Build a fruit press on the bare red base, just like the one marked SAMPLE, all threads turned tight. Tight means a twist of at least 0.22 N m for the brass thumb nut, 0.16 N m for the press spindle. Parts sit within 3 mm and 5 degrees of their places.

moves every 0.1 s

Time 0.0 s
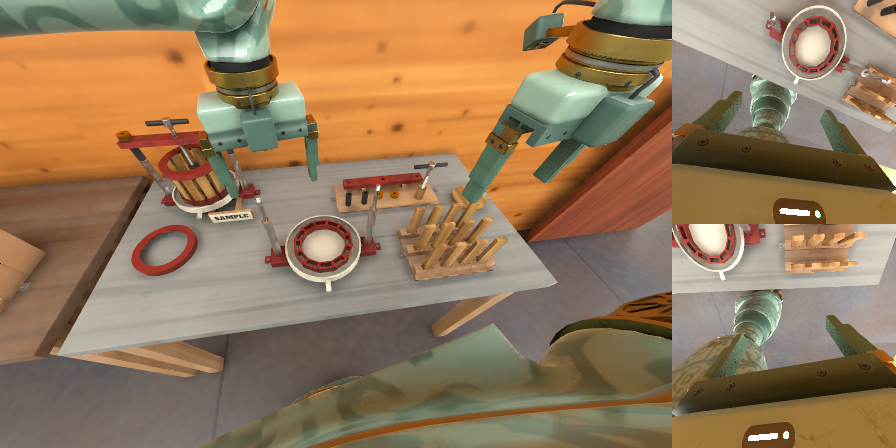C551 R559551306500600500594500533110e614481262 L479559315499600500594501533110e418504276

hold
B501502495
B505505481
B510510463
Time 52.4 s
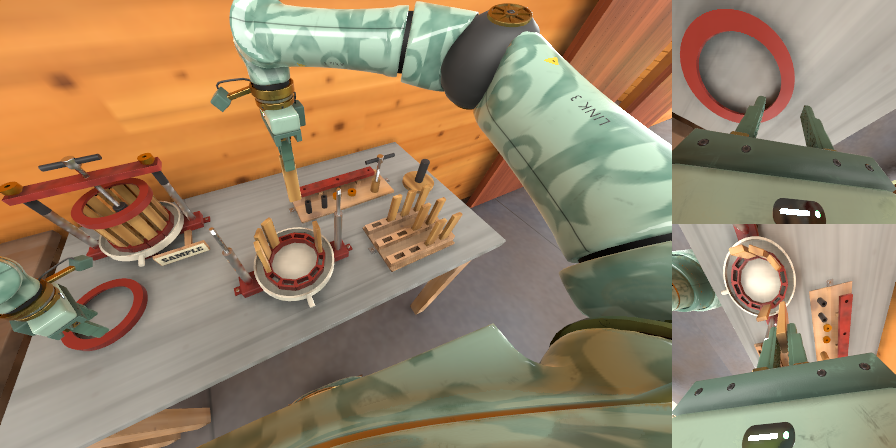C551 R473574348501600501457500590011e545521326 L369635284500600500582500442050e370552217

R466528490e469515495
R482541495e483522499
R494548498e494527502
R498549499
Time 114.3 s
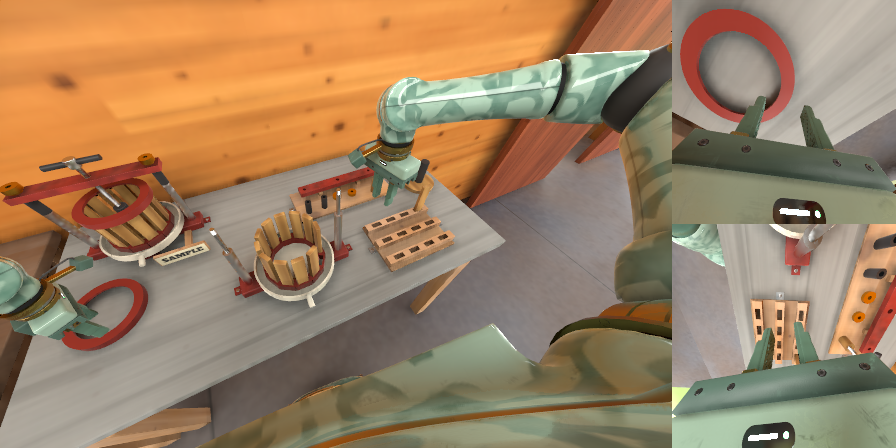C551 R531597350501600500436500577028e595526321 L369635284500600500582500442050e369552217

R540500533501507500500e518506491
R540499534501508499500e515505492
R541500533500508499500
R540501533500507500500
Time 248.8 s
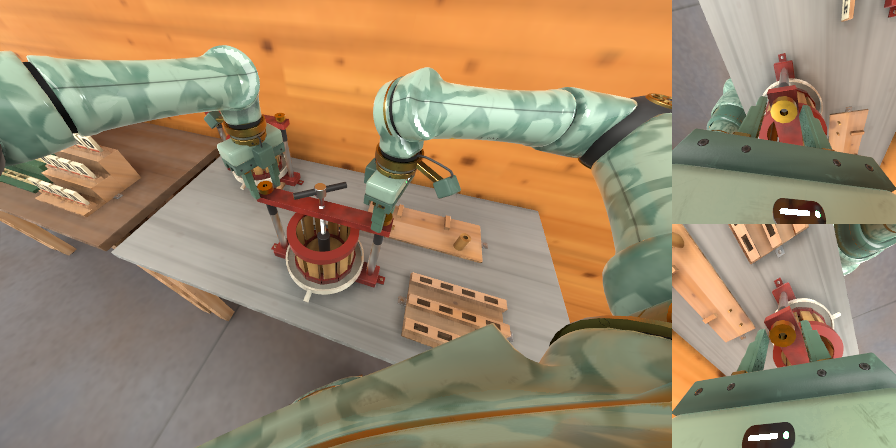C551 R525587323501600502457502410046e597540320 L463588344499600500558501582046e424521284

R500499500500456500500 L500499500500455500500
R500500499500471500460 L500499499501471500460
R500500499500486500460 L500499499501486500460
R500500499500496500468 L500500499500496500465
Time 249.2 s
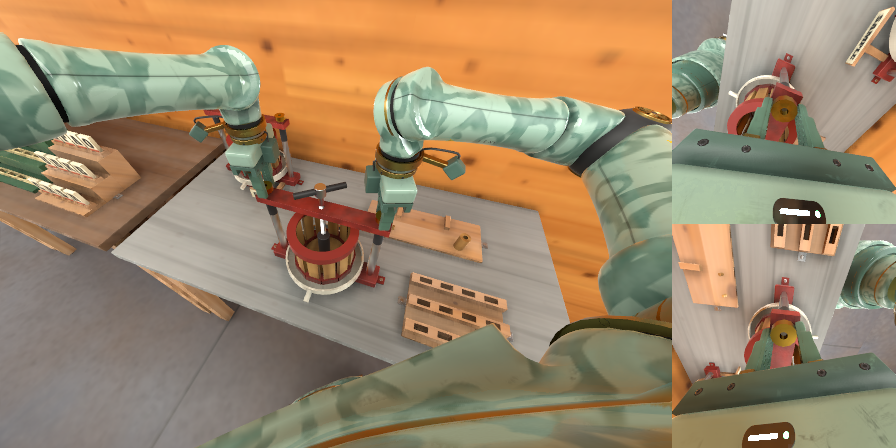C551 R525587323501600502503502400032e597543320 L463588344499600500514500599033e426518284

hold
R500500499500500500500
hold
hold
R499500499500525500500 L500500499500525500500
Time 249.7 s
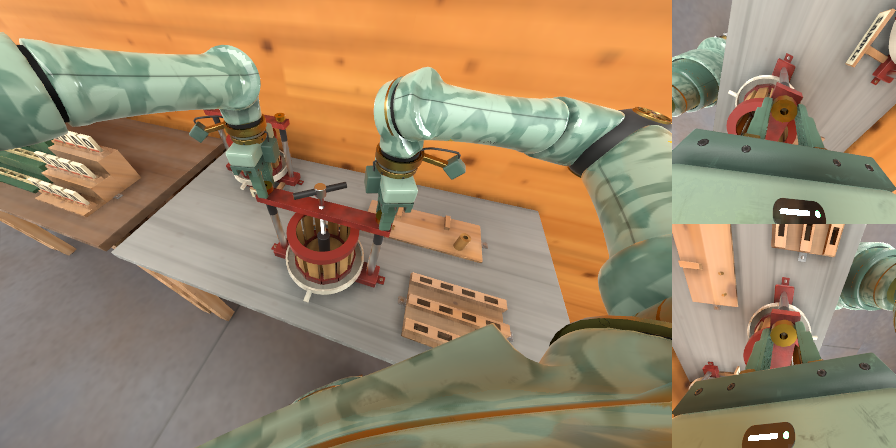C551 R525587323501600502500502400032e597543320 L463588344499600500517500598033e426518284

R499500499500550500500 L500500499500549500500e495509501
R500500499500560500500 L500500500500559500500
R500500499500561500500 L500500500500561500500
R500500498500561500500 L500500500499560500500
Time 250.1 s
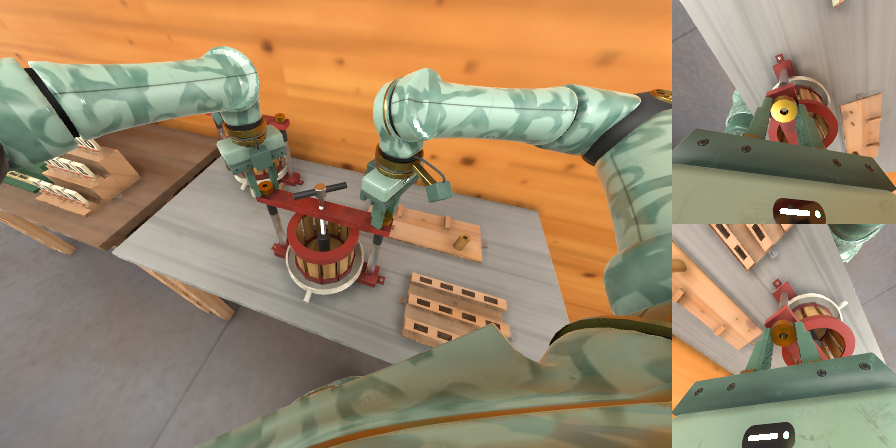C551 R525587323501600502432502427031e598538320 L463588344499600500580500560033e423523284

R499500498500561500500 L500500500499561500500
R499500498500562500500 L501500500500561500500
R499500498500562500500 L501500500500561499500
R499500498500561500500 L501500500500560499500
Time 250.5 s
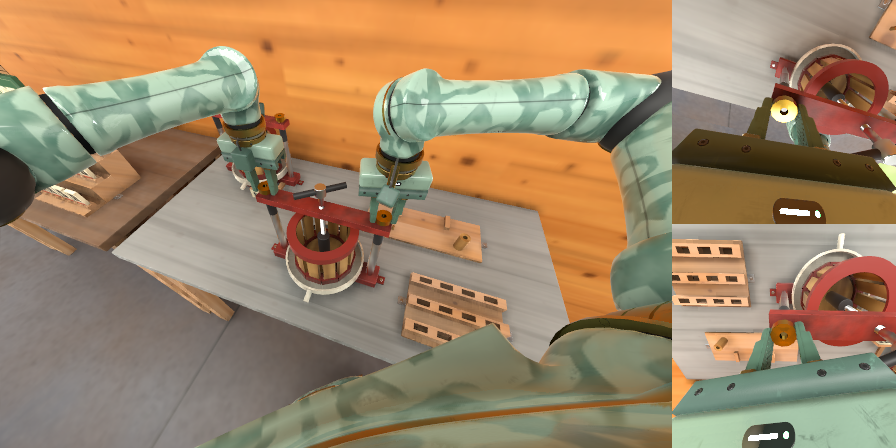C551 R526587323501600502402501518031e598532319 L463588344499600500594501465033e421530285

R498500498500561500500 L502500500500561499500
R498500498500561500500 L502500500500561499500
R498500498500561501500 L502500500500561499500
R497500498500561501500 L502500500500560499500
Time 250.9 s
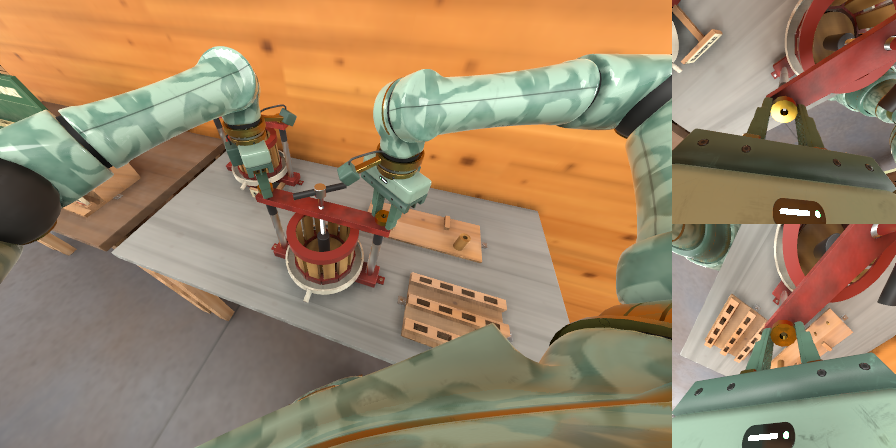C551 R526587323502600501452500588031e597527319 L463588345499600500532500405033e421537285

R497500498500562501500 L502500499500561499500
R497500499500562501500e497483498 L501500499500561500500
R497500499500562500500 L500500499500561500500
R497500499500562500500 L500500499500561500500
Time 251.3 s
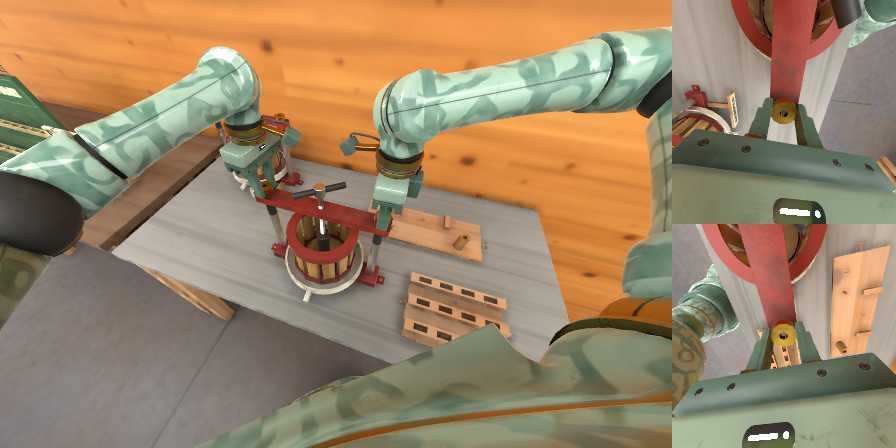C551 R526587323502600501539499592031e596520318 L463588345499600501446500416031e422543285

R497500499501561500500 L500500500500560500500
R497500500501561500500 L500500500499560500500
R497500500501561501500 L500500500499561500500
R498500500501561501500 L500500500500560499500
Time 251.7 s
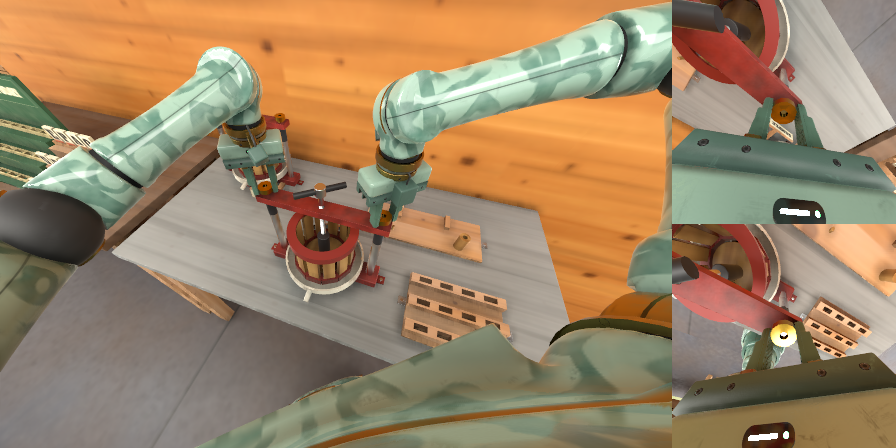C551 R526587323502600501596498528031e595514317 L463588345499600501401499489031e424548285

R498500500500562501500 L501500500500561499500
R498500500500561500500 L501501500500561499500
R498500500500558500500 L501501500500558500500
R499500500501545500500 L502501500500544500500
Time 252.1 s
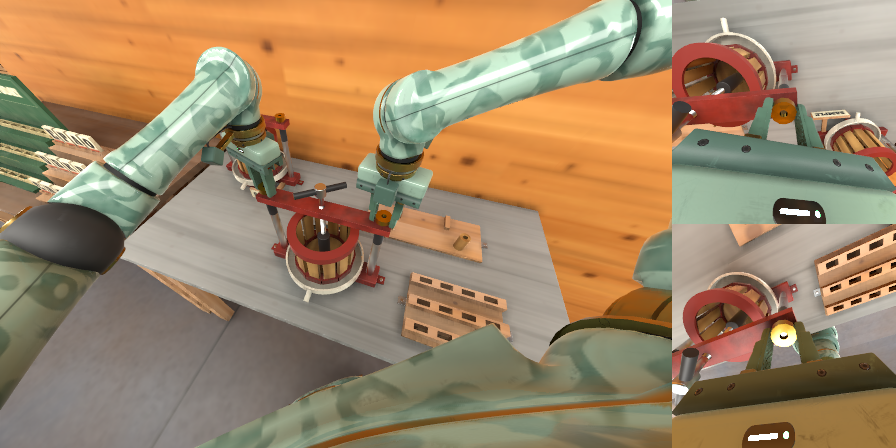C551 R526588323502600501584499446031e593508316 L463588345499600501426499567031e426553285

R499500500501530500515 L502501500500529499515
R499499500500515500500 L502501500500514499500
hold
hold
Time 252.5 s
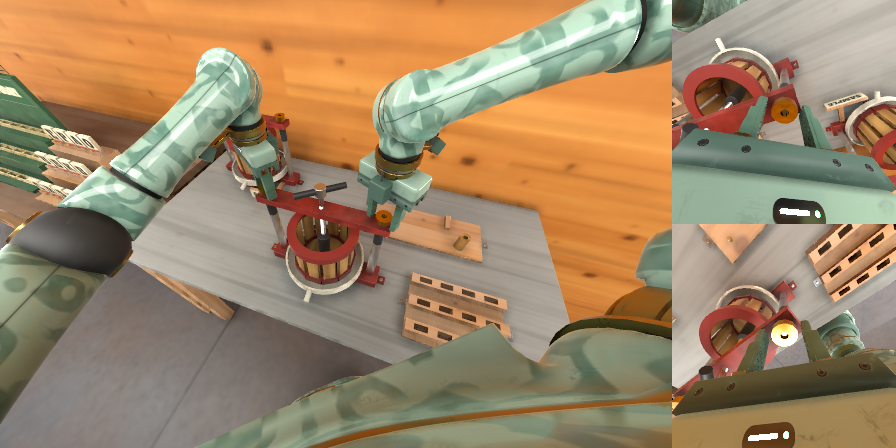C551 R526587323502600500572499431046e591505315 L463588345500600501439499580046e427555285

R500500499500496500500 L500499499500496500500
R500500499500475500500 L500499499500475500500
R500500500500453500500 L500499500500453500500
R500500500500442501500 L500499500500442500500
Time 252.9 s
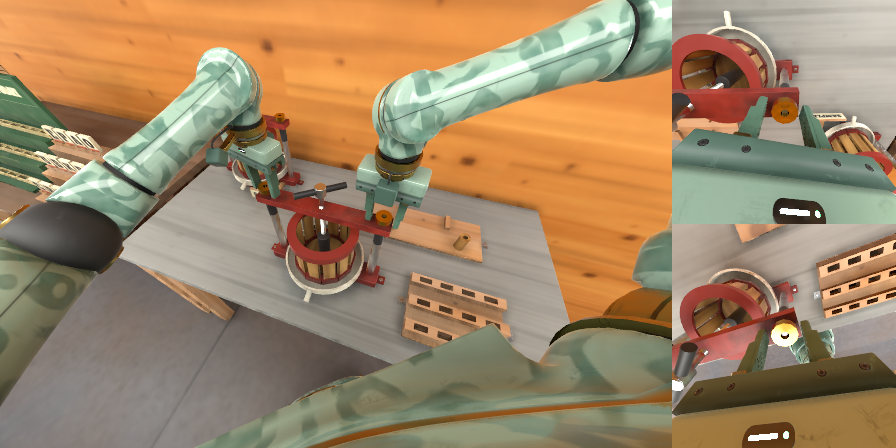C551 R526587323502600501595498470046e593508316 L463588345500600501411500545046e426553285

R500500500500439501500 L500499499500439500500
R500499499500439500500 L500499499500439500500
R500499499500440500500 L500499500500440500500
R500500500500440500500 L500500500500440500500
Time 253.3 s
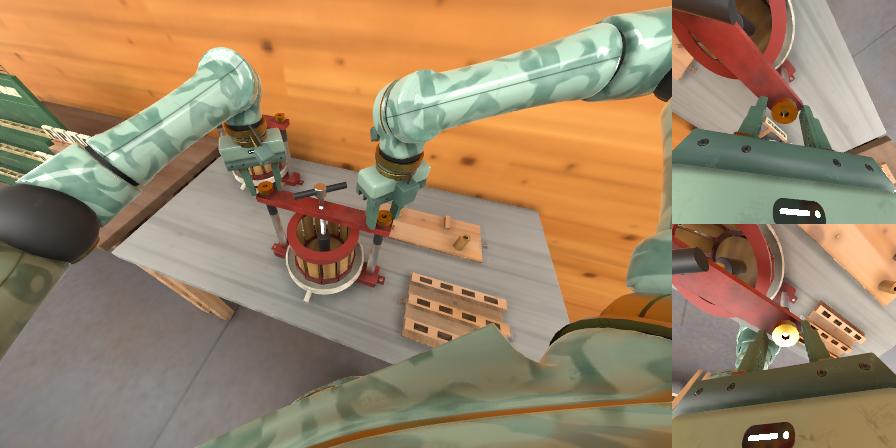C551 R526587323501600501582499557046e595515317 L463588345500600501409500458046e423547285

R500500500500440500500 L500500499500440500500
R500500500500440500500 L500499499500440500500
R500500499500440500500 L500499500500439500500
R500500499500440500500 L500499500500440500500
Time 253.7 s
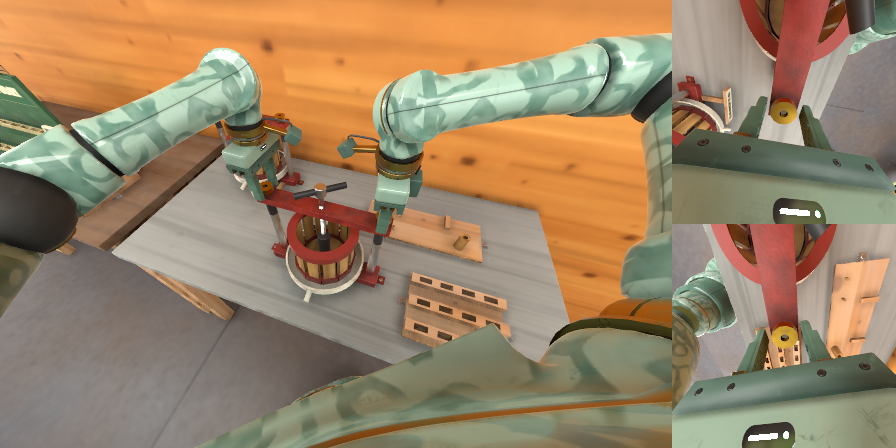C551 R525587323501600501509499600046e597522318 L463588345499600501475500403046e422541285

R500499499500439500500 L500499499500440500500
R500499500500440500500 L500499499500440500500
R500500500500440500500 L500499499500439500500
R500500499500439500500 L500499500500439500500
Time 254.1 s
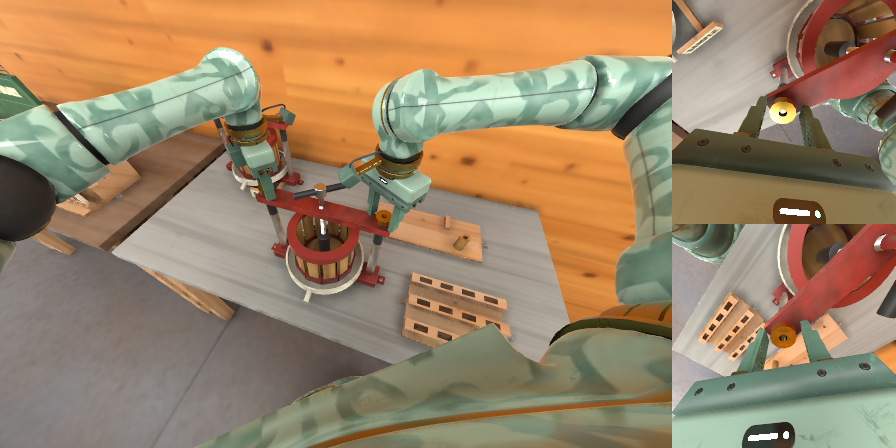C551 R525587323501600501428500569046e597528319 L463588344499600500560501420046e421535285

R500500499500440500500 L500499500500440500500
R500500499500439500500 L500499499501440500500
R500500500500440500500 L500499499501440500500
R500499500500440501500 L500499500500439499500
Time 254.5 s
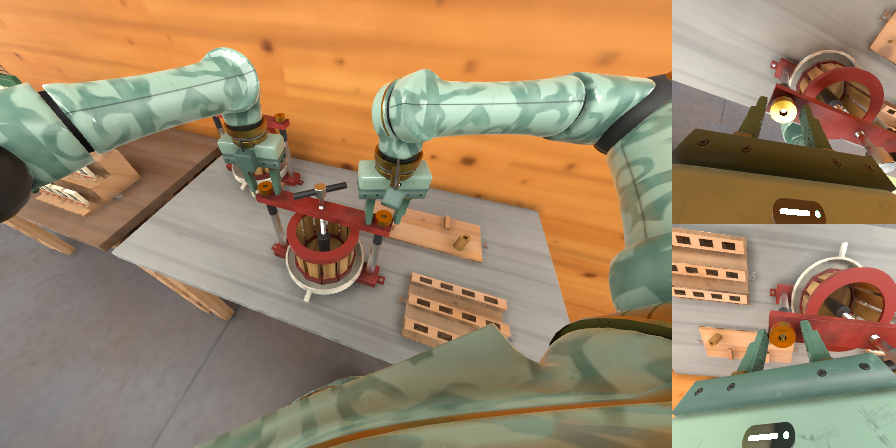C551 R525587323501600501401501488046e597533320 L463588344499600500600501495046e422529285

R500500500500440501500 L501499500500440499500
R500500499500439500500 L501499499500440500500
R500500499500440500500 L500499499500440500500
R500499499500440500500 L500499499500440500500e505483497
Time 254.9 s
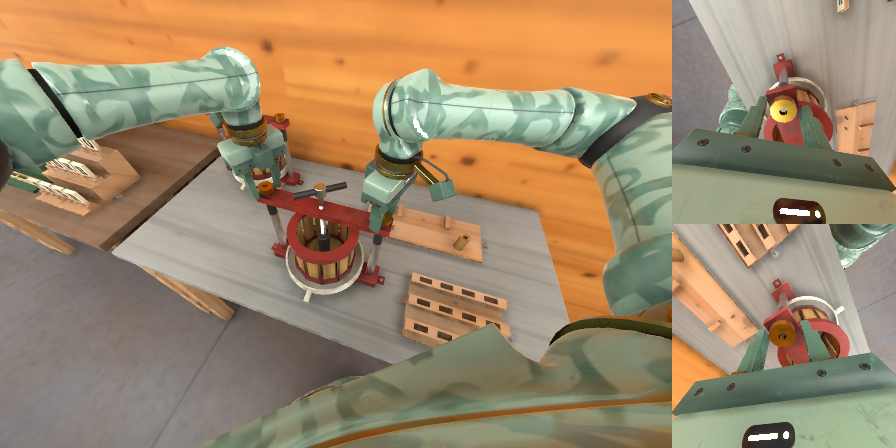C551 R525587323501600501447501415046e597539320 L463589344499600500566501575046e424523285

R500500499500442500500 L500499500500442500500
R500500499500455500500 L500499500500455500500
R500500500500471500460 L500499500501471500460
R500500500500486500460 L500500499501486500460
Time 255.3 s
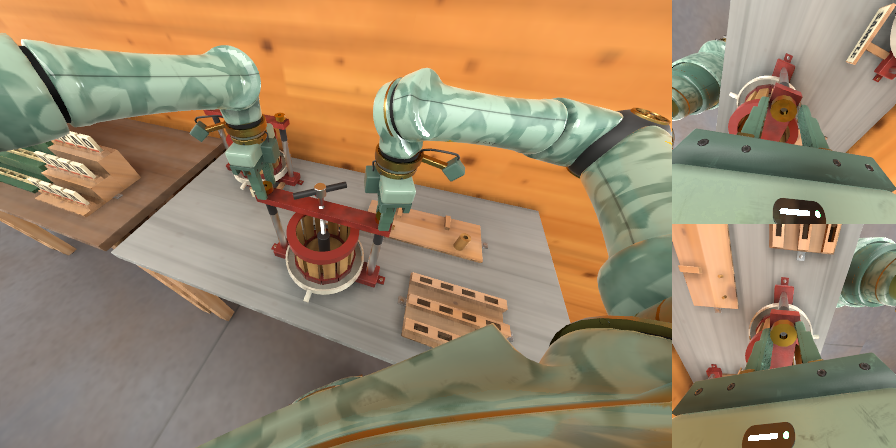C551 R525587323501600501502501400032e597543320 L463588344499600500515500599031e426518284

R500499499500496500468 L500500499500496500460
L500499500500500500490
L500499500500501500490
L500499500500500500490
hold
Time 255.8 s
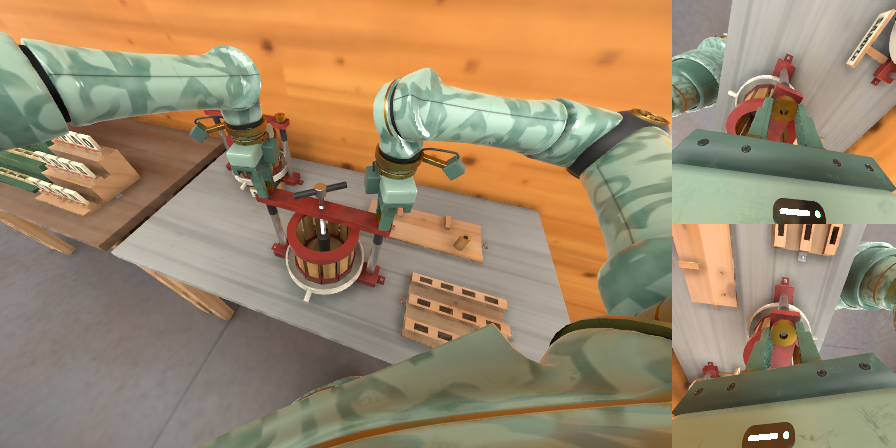C551 R525587323501600501503501400032e597544320 L463588344499600500513500599031e426518284

hold
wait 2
R500500499500524500500 L500500499500525500500
R500500499500549500500 L500500499500550500500
R500499499500560500500 L500500500500560500500
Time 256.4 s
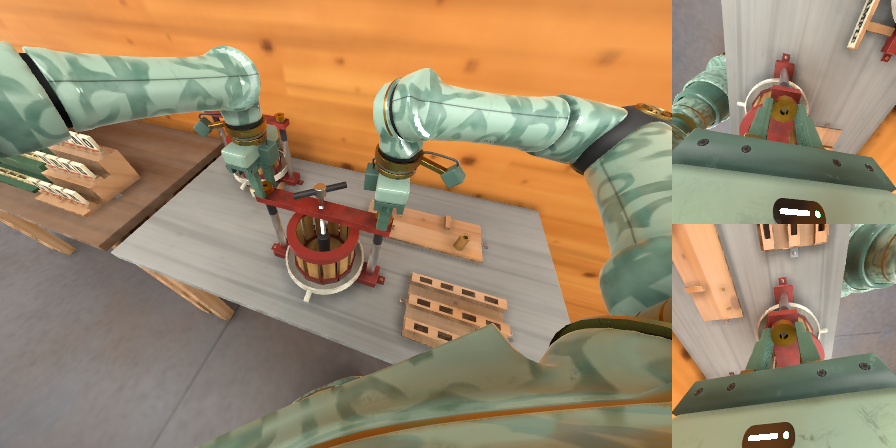C551 R525587323501600501470502405031e597541320 L463588344499600500546500589031e424520284

R500499499500561500500 L500500500500561500500e494515501
R500499498500561500500 L500500500499561500500
R499499498500561500500 L500500500499561500500
R499499498500561500500 L501500500500561500500
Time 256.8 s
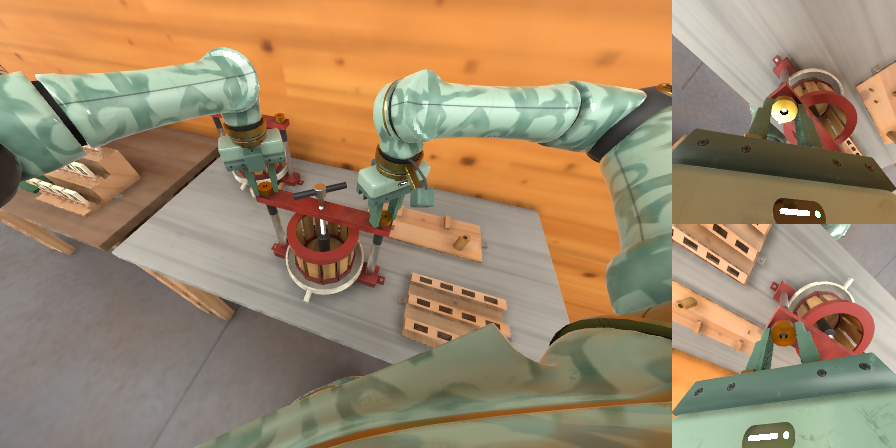C551 R525588323501600501407501463031e598536320 L463589344499600500598501521031e422527285

R499499498500561500500 L501500501500562499500
R499499497500561500500 L501500501500561499500
R498499497500561500500 L502500501500560499500
R498499497500561500500e497483500 L502500500500561499500e500512500
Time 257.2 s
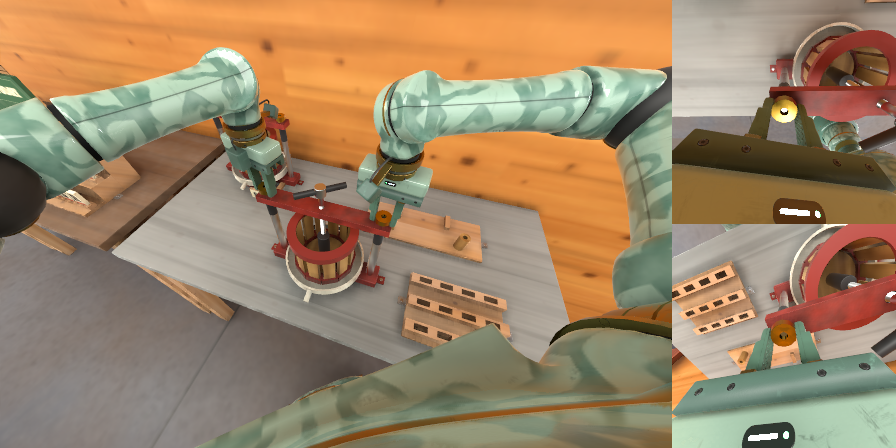C551 R526588323501600502413500550031e598530319 L463588344499600500578501437031e421534285

R497499498500561500500 L502500500500562499500
R497499498500561501500 L503500500500562499500
R497499498500561501500 L503500500500562499500
R497499498500561501500 L503500499500561499500
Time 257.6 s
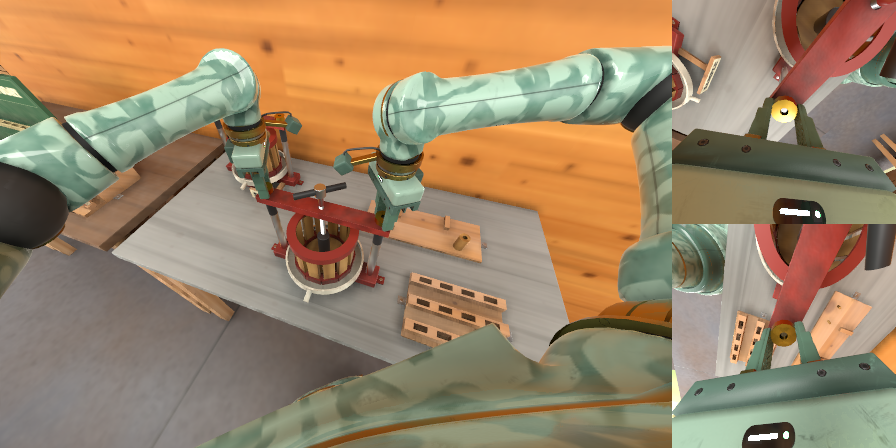C551 R526588323502600501483499599031e597524319 L463589345499600501500501400031e421539285

R497499499500562501500 L503500499500562499500
R497499499501561501500 L503500499499562499500
R497499500501561501500 L503500498499562499500
R497499500501561501500e496482497 L503500498499561499500
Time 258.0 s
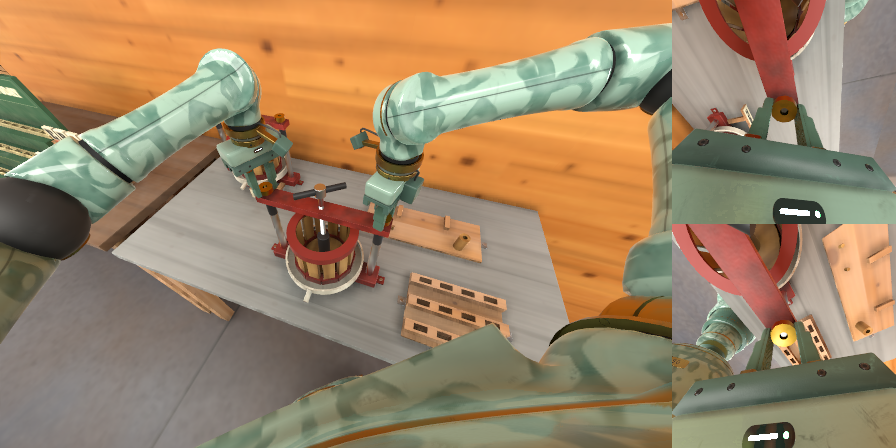C551 R526588323502600501567498574031e596519318 L463588345499600501422500438031e422545285

R497499500501561501500 L502500498499561499500
R497499500501561500500 L502500498499562499500
R498499500501561500500 L502500497499561500500
R498499501501561500500 L502500497499562500500
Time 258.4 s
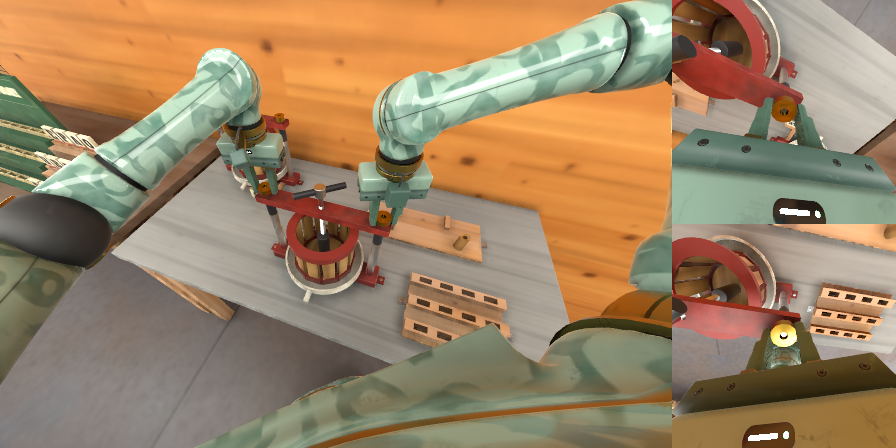C551 R526588322502600500600498495031e594511316 L463588345500600501402499520031e425550285

R499499501501559500500 L501500497499560500500
R499499501501545500500 L501500498499545500500
R499499500501529500515 L501500498499529500515
R499499500501515500500 L500500498499515500500
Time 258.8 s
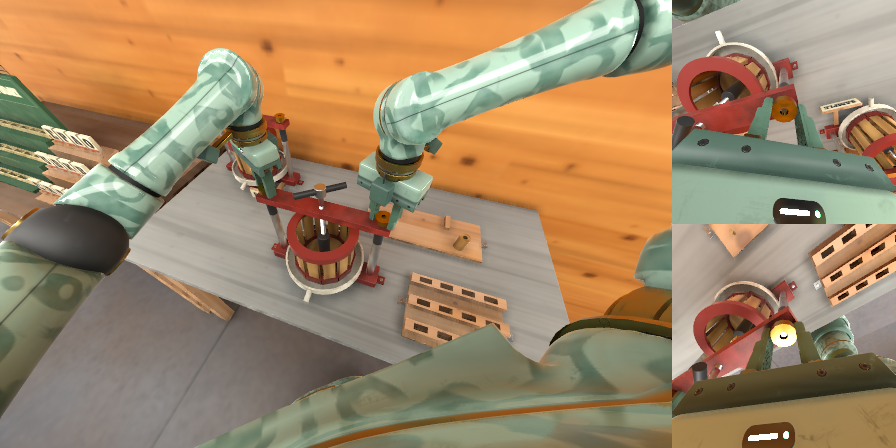C551 R526588322501600500576499435031e592506315 L463588345500600501436499577044e427554285

hold
hold
R500500500500496500500 L501500499500496500500
R500500500500475500500 L501499499500475500500
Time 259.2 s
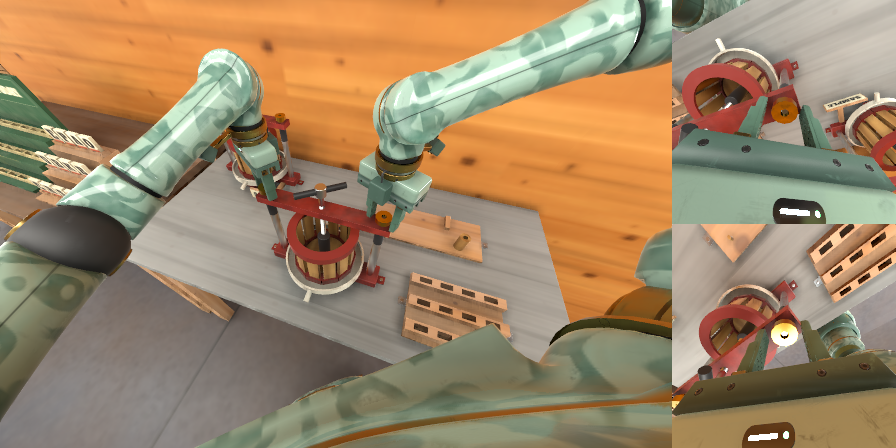C551 R526588323501600501574499433046e592506315 L464588345500600501438499578046e427554285

R500500499500453500500 L500499500500453500500
R501500499500441500500 L500499500500442500500
R501499500500439500500 L500500499500440500500
R500499500500439500500 L500500499501439500500
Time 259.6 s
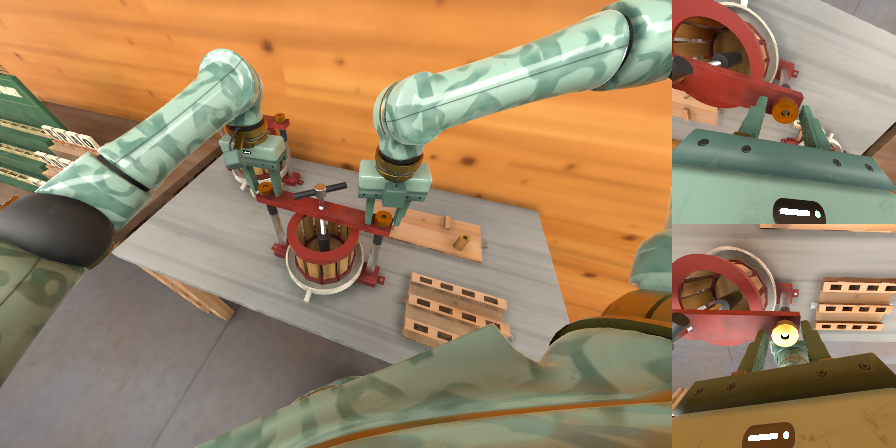C551 R526588323501600501600499504046e594512317 L463588345500600500401500513046e424549285

R500500500500440500500 L500499499501439500500
R500500499500440500500 L500499500500439500500
R500500499500440500500 L500499500500440500500
R500500499500439500500 L500499500500439500500
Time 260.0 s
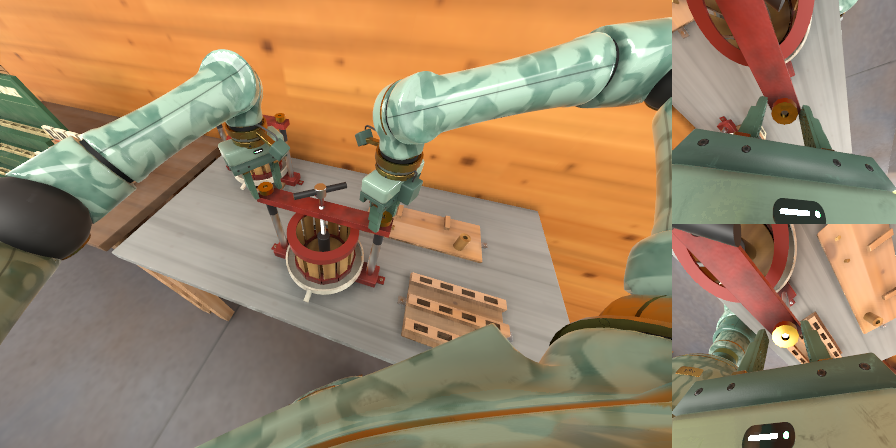C551 R525588323501600501560499580046e596519318 L464589345500600501428500431046e422544285

R500499500500440500500 L499499499500440500500
R500499500500440500500 L500499499500440500500
R500500500500440500500 L500499499500440500500
R500500499500439500500 L500499500500439500500
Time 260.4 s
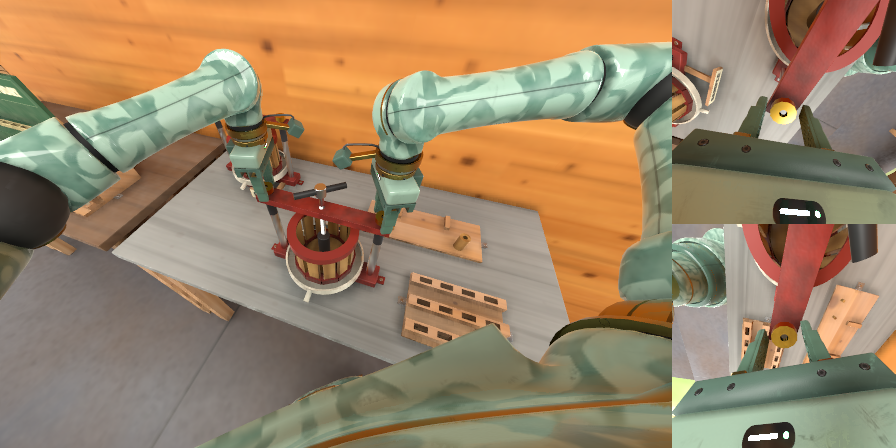C551 R525588323501600501476500597046e597525319 L463589344499600500508501400046e421538285

R500500499500439500500 L500499500500439500500
R500500499500440500500 L500499499500440499500
R500500500500440500500 L500499499500441499500
R500500500500439500500 L500499500500444500500
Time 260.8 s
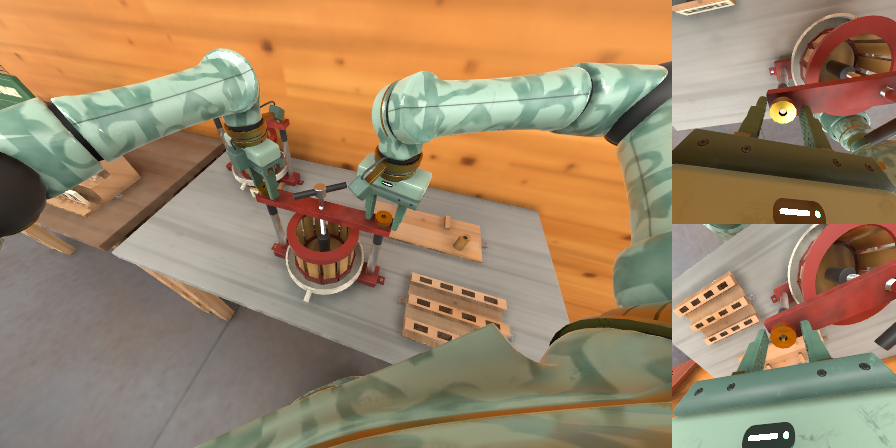C551 R525588323501600501409501542046e597531320 L463589344500600500582500443046e421532285

R500500499500440500500 L500500500500451500500
R500499499500440501500 L500499499500470500500
R500499500500441501500 L500499499
R500500500500450500500
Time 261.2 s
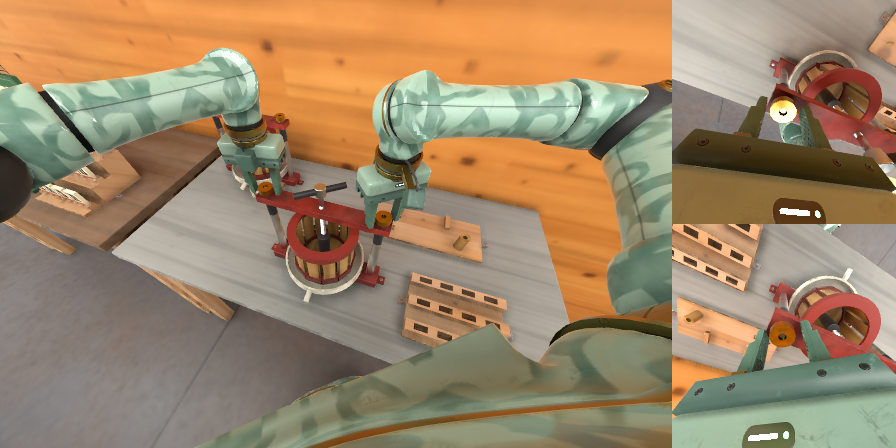C551 R525588323501600501410501456046e598536320 L463589344500600500599500487046e422529285

R500500499500461500460 L500500500500501500460
R500500499500478500460 L500500499500500500460
R500499499500493500460 L501500499500500500468
R499500498500499500490
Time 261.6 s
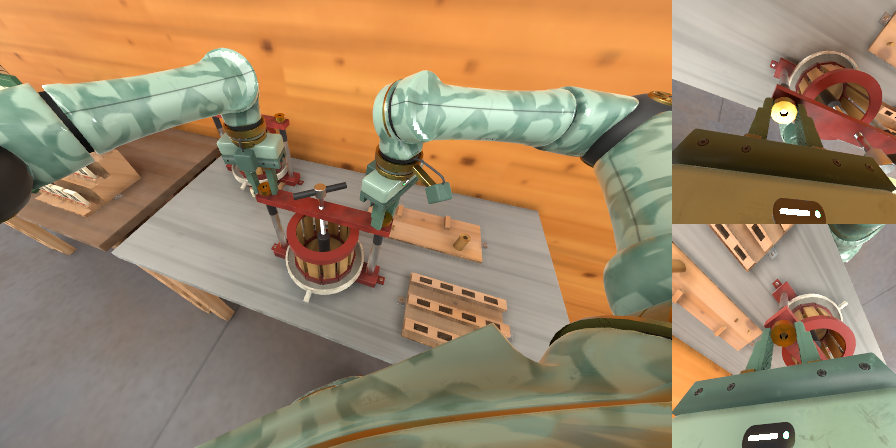C551 R525588323501600501432502427031e597539320 L463589344500600500599500487031e422529285

R499500498500500500490
R499500498500501500490
hold
hold
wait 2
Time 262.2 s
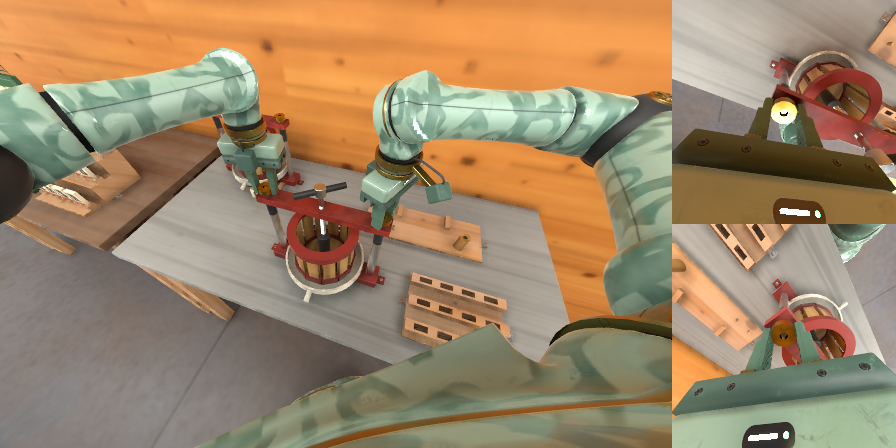C551 R525588323501600501432502427031e598539320 L463589345500600500599500487031e422529285

R499500498500525500500 L501500499500525500500
R499500498500550500500 L501500499500550500500
R499500498500561500500 L501500499500560500500
R499500498500561500500 L501500499500561500500
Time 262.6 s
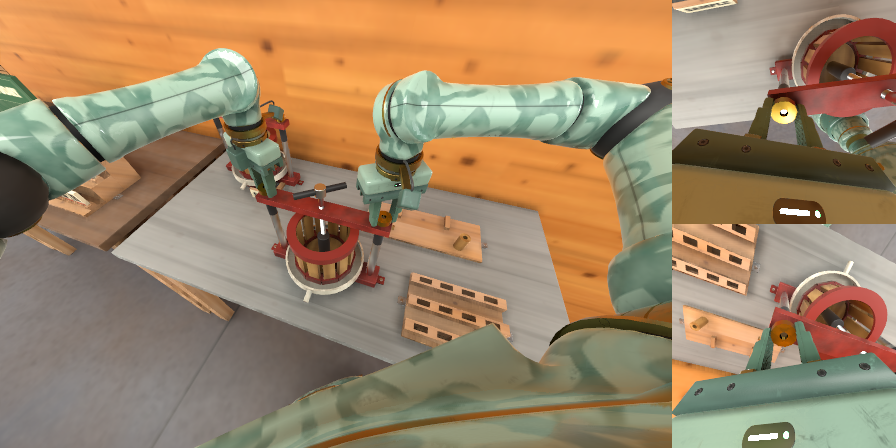C551 R525588323501600501401501485031e598535320 L463589345499600500569501428031e421533285

R499500498500562500500 L501500499500562500500
R498500498500562500500 L501500499500561500500
R498500498500562500500 L501500499500561499500
R498500498500562500500e498482499 L501500499500562499500
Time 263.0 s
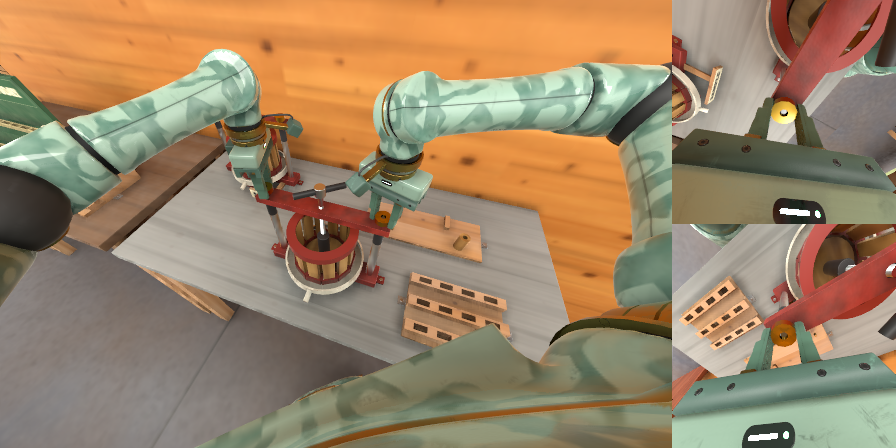C551 R526588323501600501426500567031e598530319 L463589345500600501488501401031e421540285

R498500498500561500500 L501500499500561499500
R497500498500562500500 L501500499500562500500
R497499498500562500500 L501500499499562500500
R497499499500562500500 L501500499499560500500
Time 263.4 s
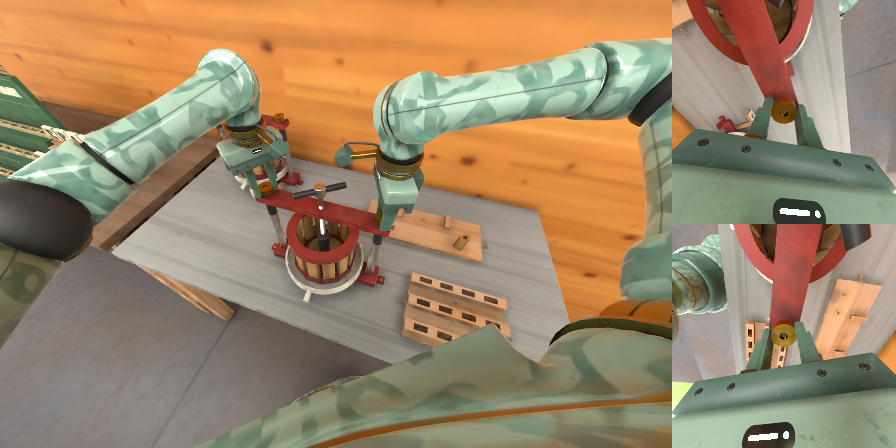C551 R526588323502600501506499600031e597523318 L463588345499600501415500447031e422545285

R497499499500562500500 L501500499500553499500
R497499499501562500500 L501500499500544499500
R497499499501562501500 L501500499500526499500
R497499500501562501500 L501500500500511500500
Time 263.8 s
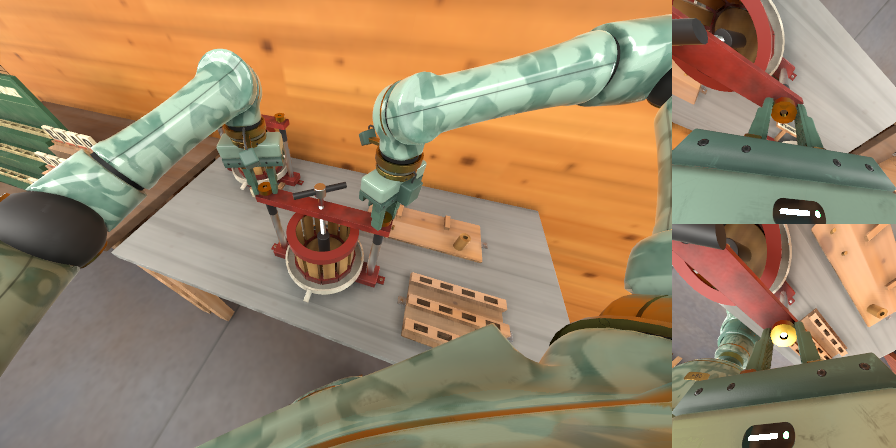C551 R526588323502600501581498559031e596517318 L463588345500600501400500494031e424549285

R497499500501562500500
R498499500500559500500
R498499499500540501490
R498499499500518501490
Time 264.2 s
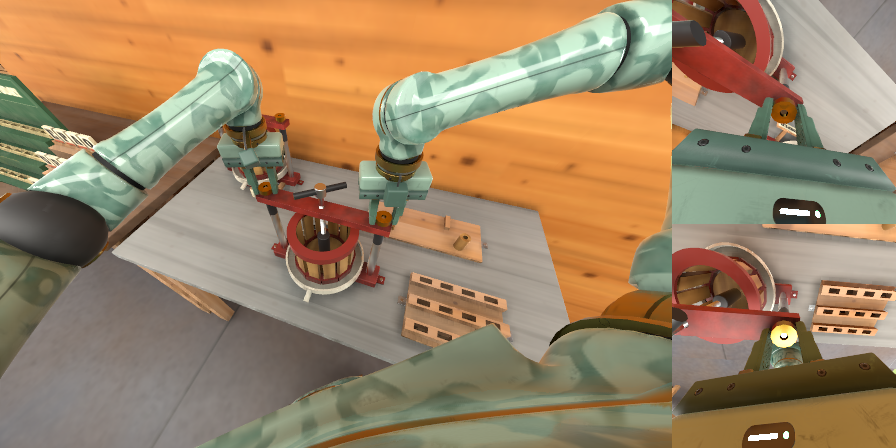C551 R526588323502600501600498497034e594512317 L463588345499600501400499495031e424549285

R498499499500505501490
R498499499500502500490
hold
hold
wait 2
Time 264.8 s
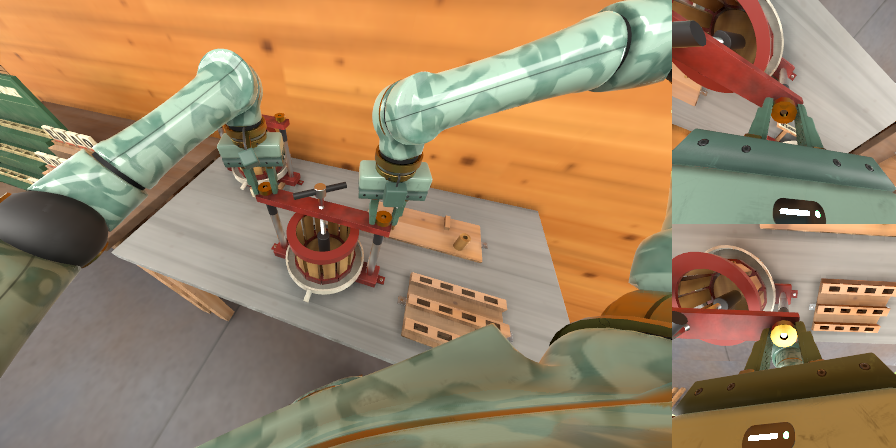C551 R526588323502600501600498495033e594512317 L463588345499600501400499495031e424549285

R498499500500514501500 L501500500500515499500
R498499500500526501500 L501500500500526499500
R498499499500521500500 L502500499500521500500
L502500499500510500500
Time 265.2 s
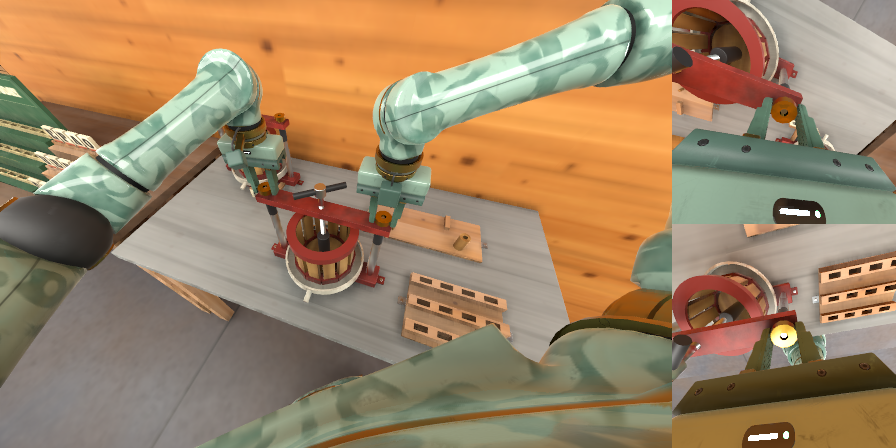C551 R526588323502600501596498471032e593510316 L463588345499600501402499518033e425550285

hold
hold
R498499499500514501490 L501499499500515500500
R498499499500525501500 L501499499500526499500
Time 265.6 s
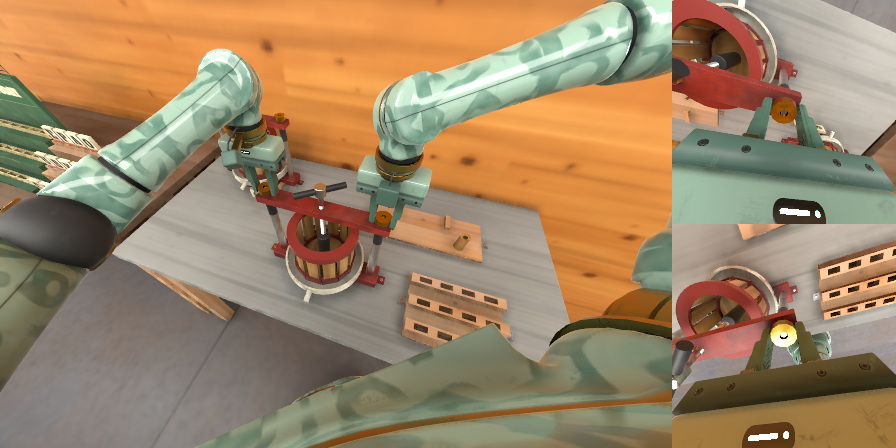C551 R526588322502600500592499460032e593509316 L463588345499600501405499532034e425551285

R498499500500521500500 L501499499500521499500
R498499500500510500490
R499499501501504500490
R499499501501502500490 L502500500
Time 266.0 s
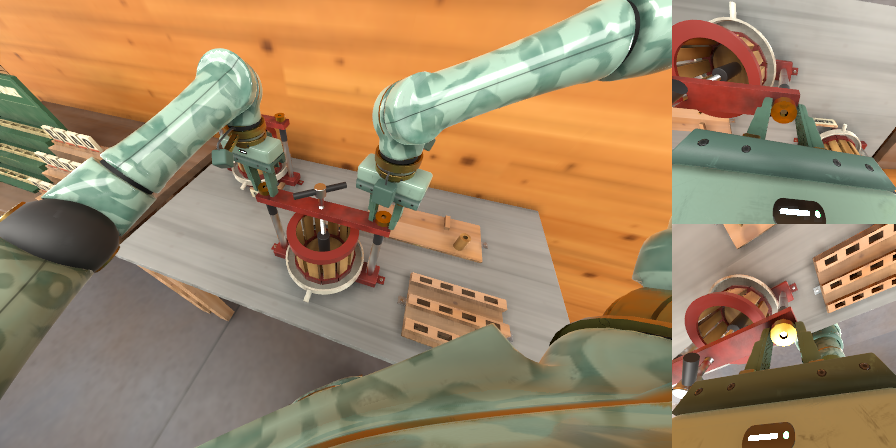C551 R526588322502600500586498449033e592508316 L463588345500600501410499543033e425552285

hold
hold
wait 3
R499499501500502501517 L502500500500501500517
hold
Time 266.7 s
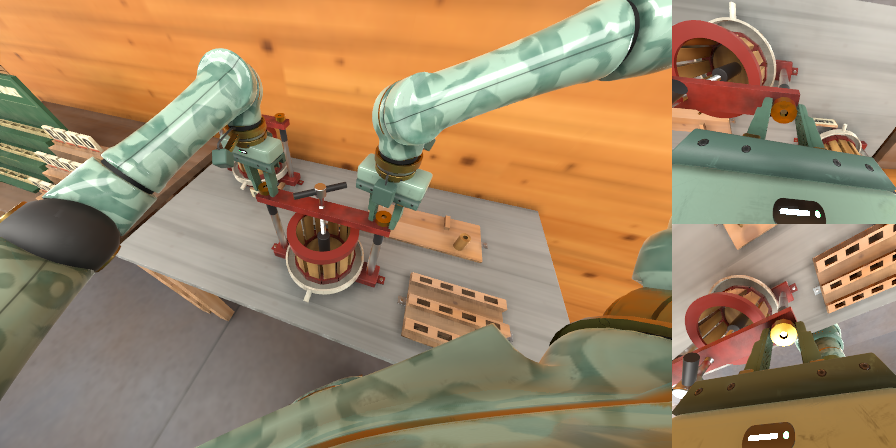C551 R526588323502600501586499449047e593508316 L463588345500600501410500543041e426552285

R500500500500501500500
L500499499
R500494499 L500494499
R500483499 L500486499
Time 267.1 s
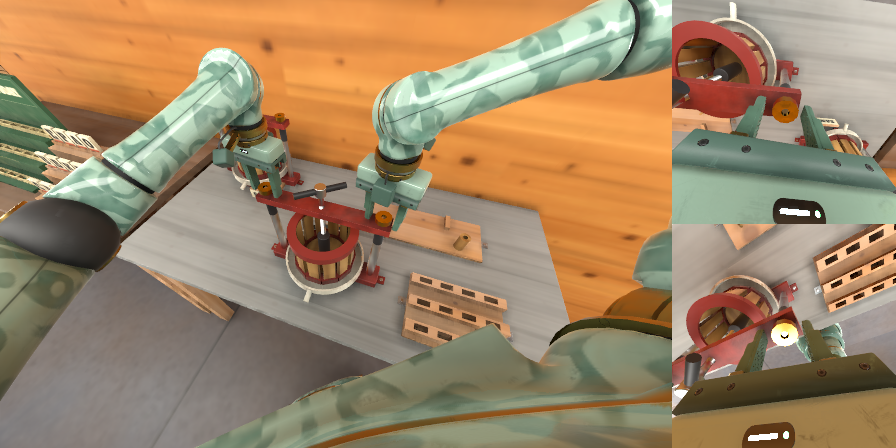C551 R526587322502600500586499448050e593507316 L464587345500600501410500544050e426551285

R500470500 L496478498
R500459500 L490472494
R489459500500498500460 L479476488
R471469501500495500460 L466487482
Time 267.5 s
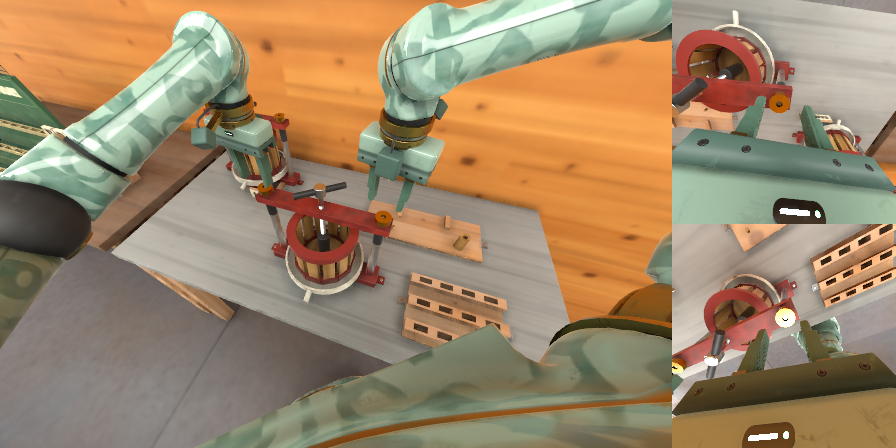C551 R524572323501600501586499449029e593500311 L459578342499600501410499544050e420545285

R455483502500493500471 L457497478
R447494503500491499500 L454501477
R447500503500490500500 L454500476e456497474
R451501502500491501500 L456499476e459495472
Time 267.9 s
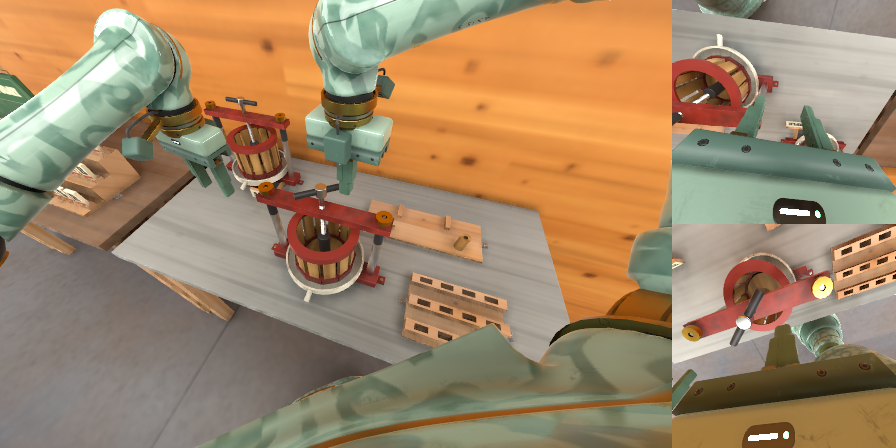C551 R504568324503600501592498460000e573496316 L441577333500600501410499544050e402545275

R460501502501493501500 L456499476
R470501501501495501500 L456500476
R482501501500497501500 L458500477
R493500500 L464500480
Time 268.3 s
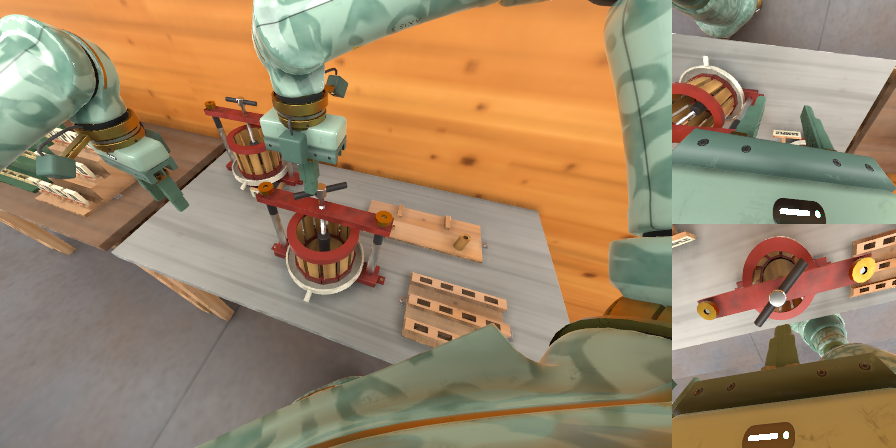C551 R491569324502600501594498467000e560497318 L423577323500600501410499544050e388544263

R499500500 L472500484
L479500488
L487500493
L494500497
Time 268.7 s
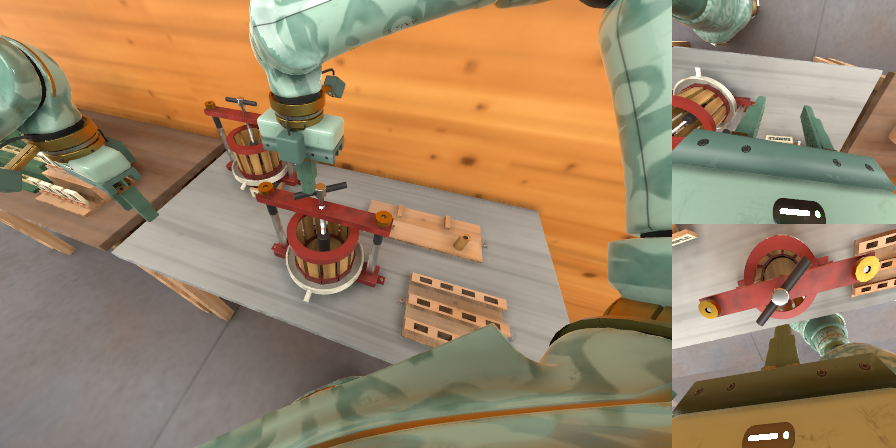C551 R490569324502600501595499467000e560497318 L413577318500600500410499544050e383545256

hold
hold
hold
hold
R501506499
